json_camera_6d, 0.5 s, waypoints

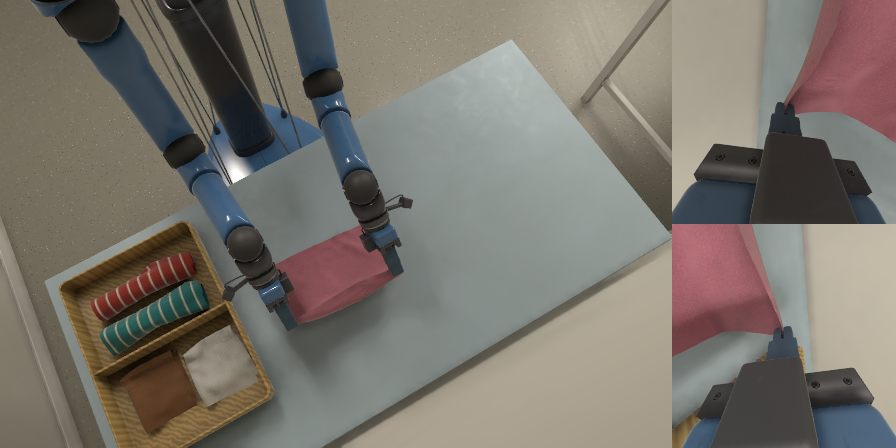R -105 226 1176, 39 82 41, 29 32 -90, 2. L 140 104 1206, 39 82 41, -29 -32 90, 2. Base. Camera 1318, -4 -31 -95
{"right": {"position": [-0.105, 0.226, 1.176], "rotation": [0.875, -0.471, 0.113, 0.288, 0.318, -0.903], "gripper": 0.002}, "left": {"position": [0.140, 0.104, 1.206], "rotation": [-0.876, 0.469, -0.114, -0.288, -0.318, 0.903], "gripper": 0.002}, "base": [0.000, 0.000, 0.000]}

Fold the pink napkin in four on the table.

{"right": {"position": [-0.113, 0.209, 1.186], "rotation": [0.875, -0.471, 0.113, 0.288, 0.318, -0.903], "gripper": 0.002}, "left": {"position": [0.132, 0.089, 1.215], "rotation": [-0.875, 0.469, -0.115, -0.289, -0.317, 0.903], "gripper": 0.000}, "base": [0.000, 0.000, 0.000]}
